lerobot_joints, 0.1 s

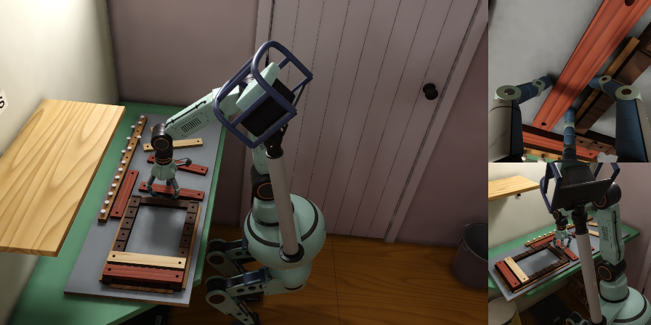R joints -1 -8 122 0 52 -79, 351 5 32, 0 0 -100, 18 98 0, 66, tips 0 -41 147, 36 20 147, -36 20 147. Torso joints 56. Base. Camera 182 1256 1262, -7 -76 -65, -100 3 6
{"j1.pos": -0.9, "j2.pos": -7.9, "j3.pos": 121.8, "j4.pos": -0.3, "j5.pos": 52.4, "j6.pos": -78.6, "grip.pos": 47, "thumb_x.pos": 0.0, "thumb_y.pos": -41.1, "thumb_z.pos": 146.7, "index_x.pos": 35.9, "index_y.pos": 20.3, "index_z.pos": 147.0, "middle_x.pos": -35.7, "middle_y.pos": 20.4, "middle_z.pos": 146.8, "t1.pos": 56.0, "forward.pos": 0.0, "left.pos": 0.0, "turn_left.pos": 0.0}

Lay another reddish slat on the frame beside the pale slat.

{"j1.pos": -0.9, "j2.pos": -7.9, "j3.pos": 121.8, "j4.pos": -0.3, "j5.pos": 52.4, "j6.pos": -78.5, "grip.pos": 44, "thumb_x.pos": 0.0, "thumb_y.pos": -36.5, "thumb_z.pos": 147.2, "index_x.pos": 32.2, "index_y.pos": 18.6, "index_z.pos": 147.0, "middle_x.pos": -32.1, "middle_y.pos": 18.3, "middle_z.pos": 146.8, "t1.pos": 56.0, "forward.pos": -0.2, "left.pos": 0.0, "turn_left.pos": 0.0}
